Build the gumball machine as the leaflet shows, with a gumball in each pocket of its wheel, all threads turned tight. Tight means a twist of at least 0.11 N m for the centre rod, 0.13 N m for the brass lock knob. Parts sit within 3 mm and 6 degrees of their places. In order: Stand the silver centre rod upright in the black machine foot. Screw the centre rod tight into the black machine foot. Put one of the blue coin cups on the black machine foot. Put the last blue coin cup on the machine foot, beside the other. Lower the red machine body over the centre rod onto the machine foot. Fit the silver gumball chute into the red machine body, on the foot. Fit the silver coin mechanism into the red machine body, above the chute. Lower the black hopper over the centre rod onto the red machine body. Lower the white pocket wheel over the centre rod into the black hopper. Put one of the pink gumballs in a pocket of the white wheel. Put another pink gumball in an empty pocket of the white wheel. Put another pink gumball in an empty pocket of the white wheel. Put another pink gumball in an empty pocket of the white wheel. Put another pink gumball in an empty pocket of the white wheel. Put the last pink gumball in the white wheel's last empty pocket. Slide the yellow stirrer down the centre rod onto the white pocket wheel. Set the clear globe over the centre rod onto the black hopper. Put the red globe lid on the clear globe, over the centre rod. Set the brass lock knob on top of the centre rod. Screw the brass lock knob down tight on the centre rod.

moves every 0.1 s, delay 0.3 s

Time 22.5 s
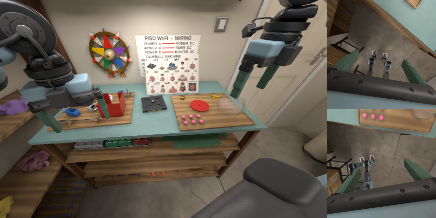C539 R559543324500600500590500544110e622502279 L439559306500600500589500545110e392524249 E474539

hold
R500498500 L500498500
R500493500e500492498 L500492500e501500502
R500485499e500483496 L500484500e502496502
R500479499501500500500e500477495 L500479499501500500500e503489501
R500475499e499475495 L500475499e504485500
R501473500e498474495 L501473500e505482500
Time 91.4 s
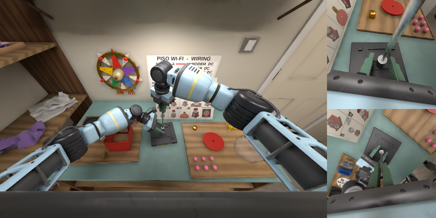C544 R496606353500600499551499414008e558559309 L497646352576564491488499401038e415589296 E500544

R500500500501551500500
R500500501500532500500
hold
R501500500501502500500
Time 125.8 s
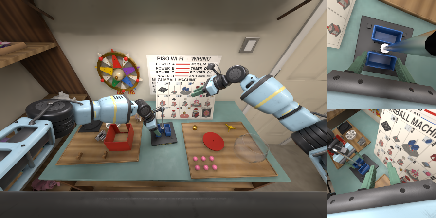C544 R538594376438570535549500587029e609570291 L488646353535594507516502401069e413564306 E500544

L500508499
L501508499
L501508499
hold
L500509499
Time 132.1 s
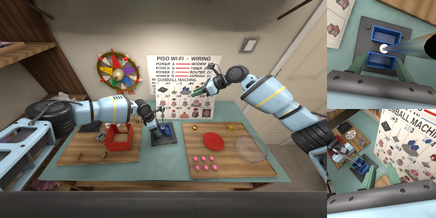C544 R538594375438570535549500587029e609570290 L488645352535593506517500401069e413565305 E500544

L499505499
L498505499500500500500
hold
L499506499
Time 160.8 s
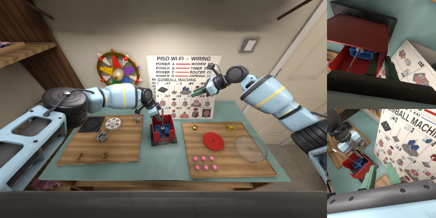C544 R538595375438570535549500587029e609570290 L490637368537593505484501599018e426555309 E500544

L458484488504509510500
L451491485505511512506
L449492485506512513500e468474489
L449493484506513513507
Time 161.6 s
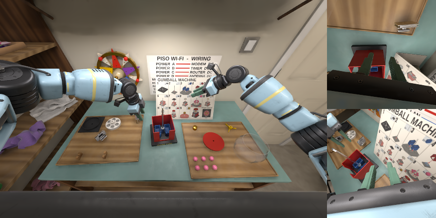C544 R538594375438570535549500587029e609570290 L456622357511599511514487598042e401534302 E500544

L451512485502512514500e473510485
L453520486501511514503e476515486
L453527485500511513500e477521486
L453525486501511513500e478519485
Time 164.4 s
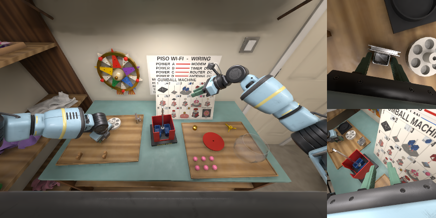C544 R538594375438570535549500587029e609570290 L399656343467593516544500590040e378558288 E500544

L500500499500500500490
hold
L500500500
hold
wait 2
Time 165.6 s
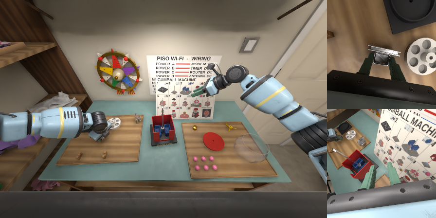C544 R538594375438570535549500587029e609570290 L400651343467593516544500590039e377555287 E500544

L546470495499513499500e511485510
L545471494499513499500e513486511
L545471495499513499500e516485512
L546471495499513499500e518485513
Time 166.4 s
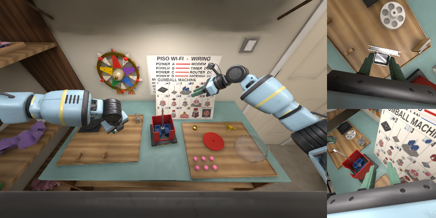C544 R538594375438570535549500587029e609570290 L437625339477594525573500568039e388542296 E500544

L553495493500515500500e535499516
L554498494501515500500e538500515
L555500493501515500500e540501514
L554501493501515500500e541503512
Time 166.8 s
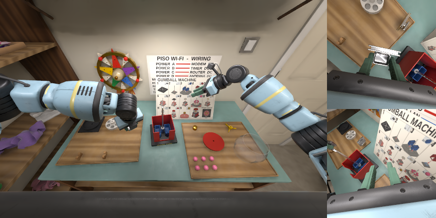C544 R538594375438570535549500587029e609570290 L459618337483594529586500551039e401539303 E500544

L553502494502515500500e541503510
L551505494502514500500e540505507
L538515495501511500500
L523521497501507500500
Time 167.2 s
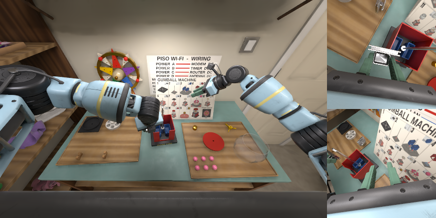C544 R538594375438570535549500587029e609570290 L486618334490594534596500528039e420540308 E500544

L510517498
hold
hold
hold
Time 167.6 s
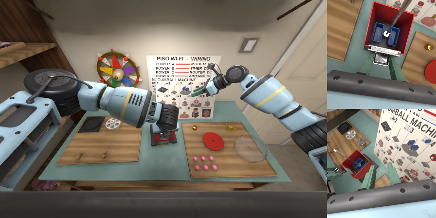C544 R538595375438570535549501587029e609570290 L498625332494593536599501516039e430545309 E500544

hold
L499502503
L499504504501500500500
L499505503
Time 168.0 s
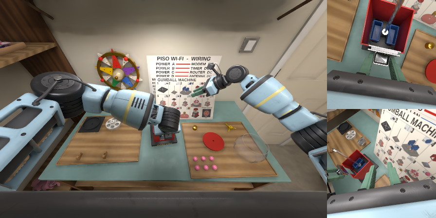C544 R538594376438570535549500587029e609570290 L498625333494593536599500517039e430545310 E500544

L500504501
L500504500
L500505499
L500505500
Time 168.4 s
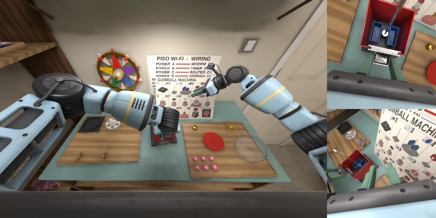C544 R538594376438570535549500587029e609570290 L497627334494593537599500517039e430546310 E500544

L500504500
hold
hold
hold
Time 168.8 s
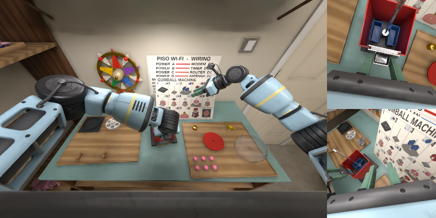C544 R538595376438570535549500587029e609570290 L497629334494593537599500516039e430548310 E500544

L500504500
L500509500
L500516500
L500522500e506511500
L500527500e507514500
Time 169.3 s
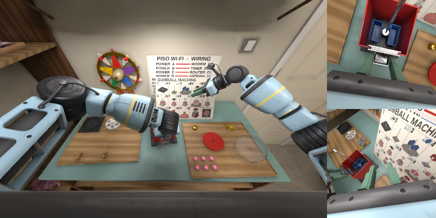C544 R538594376438570535549500587029e609570290 L497632334494593537599500517039e430549310 E500544

L500529500e506517499
L500527499
L500522500500500500500
L500516500
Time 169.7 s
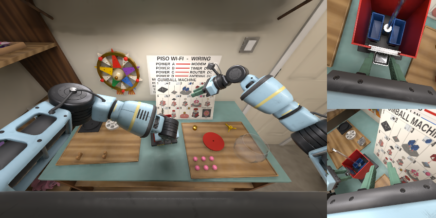C544 R538594375438570535549500587029e609570290 L497644333494593537599500517039e433556309 E500544

L501509500
hold
hold
hold
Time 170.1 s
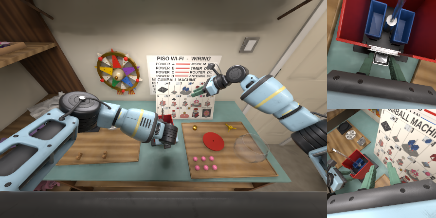C544 R538594375438570535549500587029e609570290 L497649334493593537599500517039e434560309 E500544

L500502499499500500511
hold
hold
hold
hold
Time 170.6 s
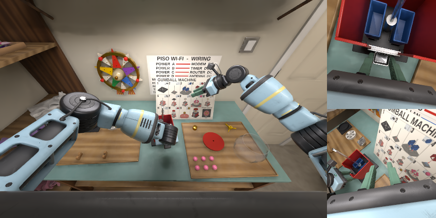C544 R538595375438570535549500587029e609570290 L497650333494593537599500517049e434561309 E500544

hold
L500487499
L499474497500500500497
L493464493e488474503
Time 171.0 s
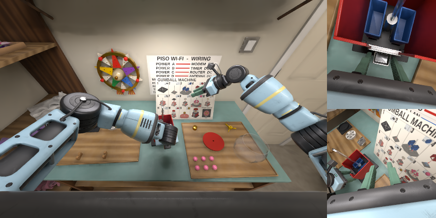C544 R538594375438570535549500587029e609570290 L497649333493593536599500517050e434561309 E500544

L485462488e482470502
L477462485
L471465487500499500495
L467473497
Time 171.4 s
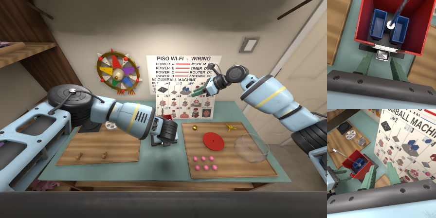C544 R538594375438570535549500587029e609570290 L494635330494593537599500517047e429551309 E500544

L465482508499498501497
L463491521499498501500e468489491
L463497531499497500500e470493490
L465502537e475499491
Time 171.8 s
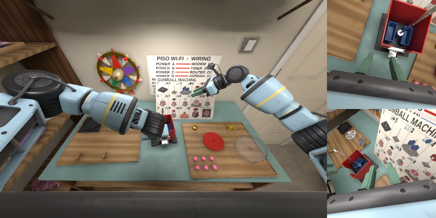C544 R538594375438570535549500587029e609570290 L479623329493593536598500518039e414542307 E500544

L468505539499497500496e481503494
L472508541499497500500e489506497
L476510543499497500500e495508499
L479512545e502510501
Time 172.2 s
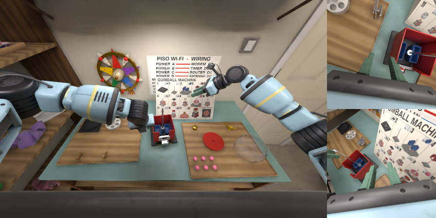C544 R538594375438570535549500587029e609570290 L465624343492593535598500522035e403541304 E500544

L481515545500498499497e507514503
L482515544500498499500e511515504
L484514541500498500500
L489510530500498500500
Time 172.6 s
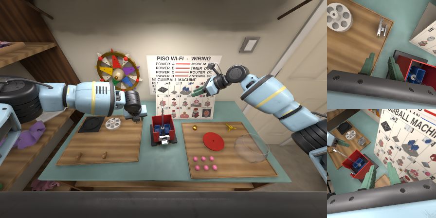C544 R539594375438570535549500587029e609570290 L455629363491594533597500525032e403546304 E500544

L494507518
L498503509
hold
hold
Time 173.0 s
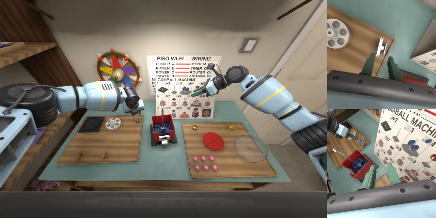C544 R538595375438570535549500587029e609570290 L450634376491594532596500528032e408552306 E500544

hold
L499505500
L497511501500501500500
L495520501500503500500
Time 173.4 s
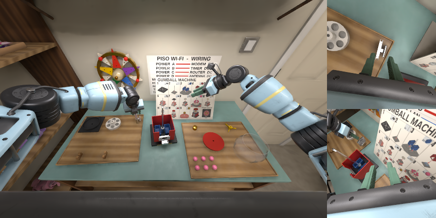C544 R538594376438570535549500587029e609570290 L450634377491594532596500528032e409552306 E500544

L494526501500503500500
L495527500500502500500
L498522501e505510500
L500515500
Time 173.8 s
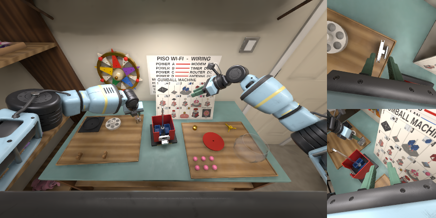C544 R538595376438570535549500587029e609570290 L447642377491594532597500525032e409557305 E500544

L500509500
L500504500
hold
hold
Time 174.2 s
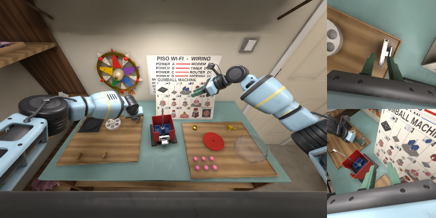C544 R538594375438570535549500587029e609570290 L447649377492594533597500524032e411561305 E500544

L500500500500500500468
hold
hold
hold
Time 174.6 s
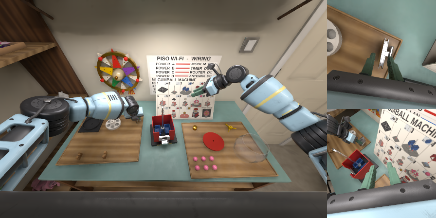C544 R538594375438570535549500587029e609570290 L447650377492594533597500524024e411561305 E500544

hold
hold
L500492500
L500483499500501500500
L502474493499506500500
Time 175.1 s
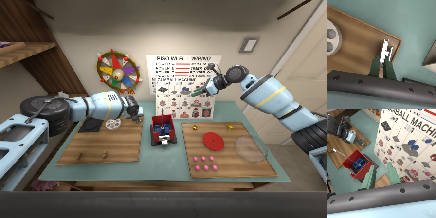C544 R538594375438570535549500587029e609570290 L447649377492594533597500524010e411561305 E500544

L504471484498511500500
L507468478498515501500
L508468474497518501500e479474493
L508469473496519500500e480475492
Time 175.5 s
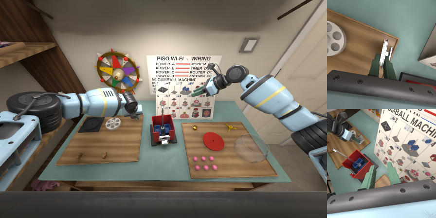C544 R538594375438570535549500587029e609570290 L448640374495594532599500516011e405555304 E500544

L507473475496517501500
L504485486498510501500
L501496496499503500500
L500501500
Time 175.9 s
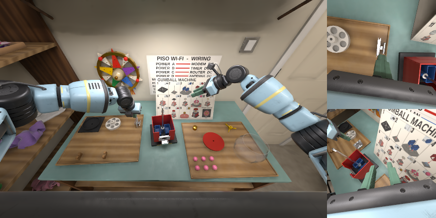C544 R538594375438570535549500587029e609570290 L451626363502596529599502489000e397544301 E500544

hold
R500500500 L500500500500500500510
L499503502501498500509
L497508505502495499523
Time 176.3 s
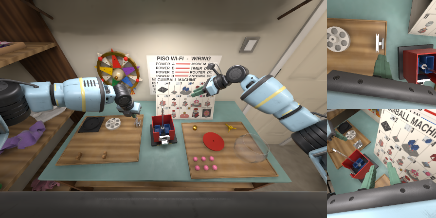C544 R538594375438570535549500587029e609570290 L452625362502596528599502487000e396544300 E500544

L496515509503492499500
L495519512504490499520
L496516510503491499500
L497510507502494499500
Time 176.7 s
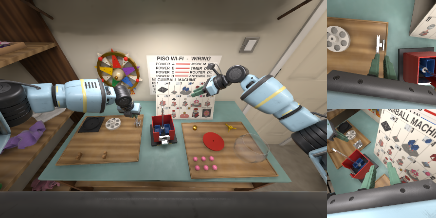C544 R538594375438570535549500587029e609570290 L451629364501595531600501493025e397546301 E500544

L498504503
L499502500
L500501500
hold
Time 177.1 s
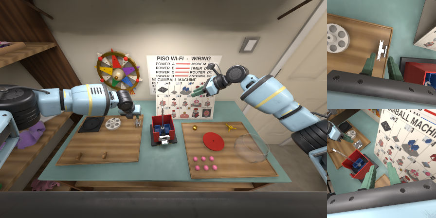C544 R538594375438570535549500587029e609570290 L449634367499594534600500503032e398550302 E500544

L500501500
L499505500500499500500
L499511501
L499520501500499500500
L498526502500498500500e507512502
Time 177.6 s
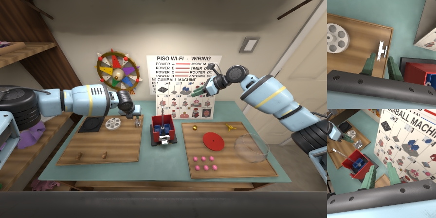C544 R538594375438570535549500587029e609570290 L449634367499594534600500503032e398550302 E500544

L499527501
L499521501501499500500
L499515500
L500509500
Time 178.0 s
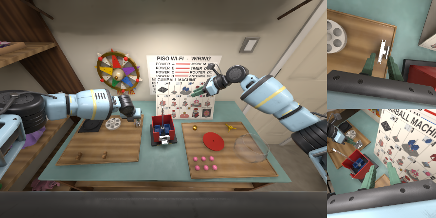C544 R538594375438570535549500587029e609570290 L448645368498594534600500505032e401556303 E500544

L500504500
hold
hold
L500500500500500500468
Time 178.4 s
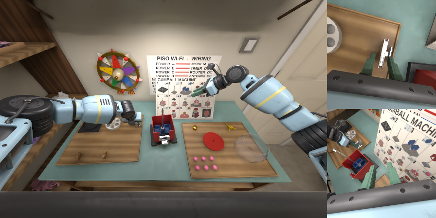C544 R538594375438570535549500587029e609570290 L448649368498594534600500506032e402559303 E500544

hold
hold
hold
hold
hold
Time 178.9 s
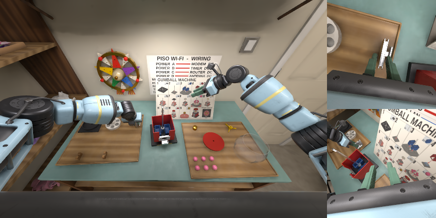C544 R538594375438570535549500587029e609570290 L448649368498594534600500506010e402559303 E500544

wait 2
L500493500
L501484498499501500500
L503474493499505500500
L505468485499510501500e486477496
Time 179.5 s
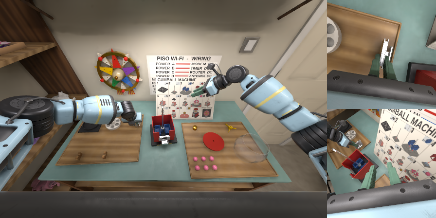C544 R538594375438570535549500587029e609570290 L448649368498594534600500506010e402558302 E500544

L507465479498515501500e484473494
L510465474497518501500e484475492
L510465472497519501500e484477491
L510465472497519501500e486478491
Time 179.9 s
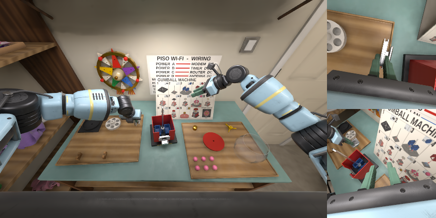C544 R538594375438570535549500587029e609570290 L450635362502594533600501492010e396549301 E500544

L510465472497519501500e487479491
L511465473497519501500e489480491
L512474475497519501500e494486494
L515482479498519500500
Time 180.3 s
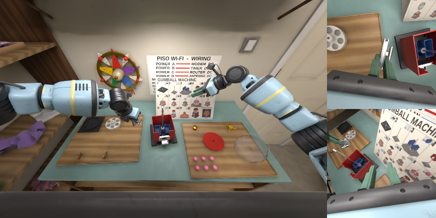C544 R538594375438570535549500587029e609570290 L456618348510596527592501461010e390539296 E500544

L518492483499519499500
L520497487499519499500
L523501490500520499500
L525502494501519498500
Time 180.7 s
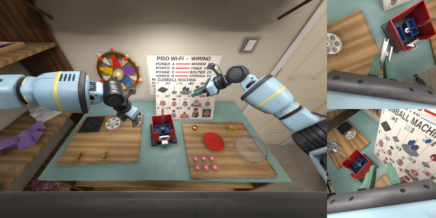C544 R538594375438570535549500587029e609570290 L461612341516596521579500439010e388535295 E500544

L527504497501518498500e515504509
L528505499501519498500e517505510
L529505500502519497500e518507510
L529506500502518497500
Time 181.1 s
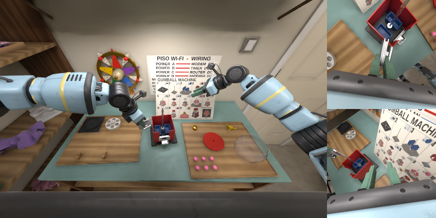C544 R538594375438570535549500587029e609570290 L472613338523596516558499419010e393537298 E500544

L529504501502518497500
L528506500501518498500
L523508500501515498500
L515511500501510498500
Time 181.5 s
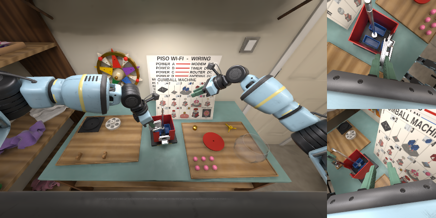C544 R538594375438570535549500587029e609570290 L487616338532594509530499404010e401541303 E500544

L508508500501505499500
L502502500
hold
hold
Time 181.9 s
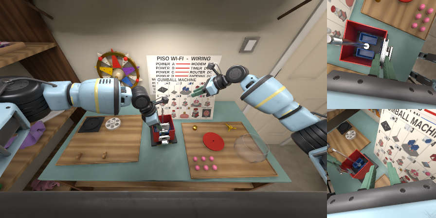C544 R538594375438570535549500587029e609570290 L492619338534594506517500401010e406546305 E500544

hold
L502501499499499500500
L504502498
L503503499
L501504500
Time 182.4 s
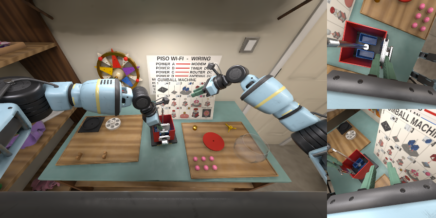C544 R538594375438570535549500587029e609570290 L493619338534594506518499402010e407546305 E500544

L500504500
L500504500
L500504500
L500504500
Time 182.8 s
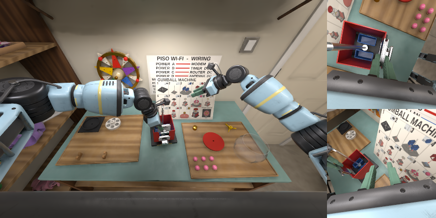C544 R538594375438570535549500587029e609570290 L493621338534594506518499402010e408547305 E500544

L499503500500499500500
hold
hold
L500506500e502500501
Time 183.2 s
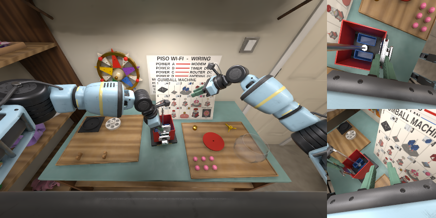C544 R538594375438570535549500587029e609570290 L493622338534594506518500402010e408548305 E500544

L500514500e503504501
L500522500e504510501
L500525500e504514501
L500521500e503512501
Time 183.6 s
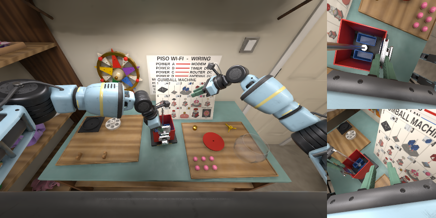C544 R538594375438570535549500587029e609570290 L493625337534594506518500402010e408549306 E500544

L500512500e502507500
L500504500e501502500
Le501500500
hold
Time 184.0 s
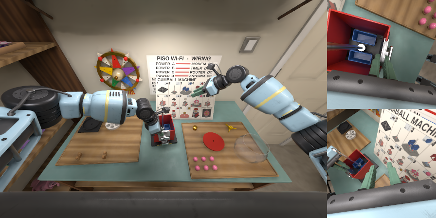C544 R538594375438570535549500587029e609570290 L493634337534594506518499402010e410553306 E500544

hold
L500502500500500500512
hold
hold
hold
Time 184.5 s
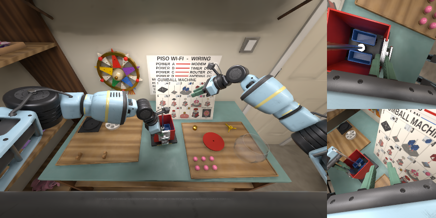C544 R538594375438570535549500587029e609570290 L493634337534594506518500402010e410553306 E500544

L500499500
hold
hold
hold
L499488500
